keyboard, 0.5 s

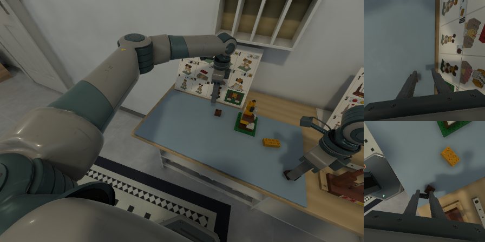R 393 506 203, -1 100 -1, 88 1 47, 31. L 168 497 602, 1 100 0, 31 0 95, 48. Camera 575, 0 75 66, 100 0 0

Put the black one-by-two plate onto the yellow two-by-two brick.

R> a20 r34 w85 e46 x10
